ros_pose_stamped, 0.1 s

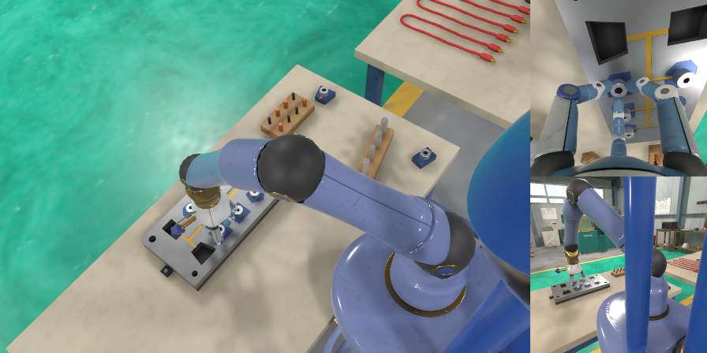R 510 155 909, 2 1 -100, 77 -64 1, 24, tips 0 -19 144, 17 11 145, -19 11 146. Base. Camera -5 428 1965, 41 -36 -84, -76 -64 -10
pose: {position: {x: 0.5103, y: 0.1555, z: 0.9091}, orientation: {x: 0.907, y: 0.422, z: 0.010, w: 0.002}}
gripper: {position: 0.0241}
thumb: {thumb_x: 0.0000, thumb_y: -0.0190, thumb_z: 0.1442}
index: {index_x: 0.0166, index_y: 0.0105, index_z: 0.1446}
middle: {middle_x: -0.0186, middle_y: 0.0109, middle_z: 0.1456}
base: {forward: 0.0000, left: 0.0000, turn_left: 0.000}

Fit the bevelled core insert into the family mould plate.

pose: {position: {x: 0.5113, y: 0.1460, z: 0.9312}, orientation: {x: 0.903, y: 0.430, z: 0.010, w: 0.001}}
gripper: {position: 0.0436}
thumb: {thumb_x: 0.0000, thumb_y: -0.0326, thumb_z: 0.1458}
index: {index_x: 0.0282, index_y: 0.0161, index_z: 0.1462}
middle: {middle_x: -0.0290, middle_y: 0.0169, middle_z: 0.1461}
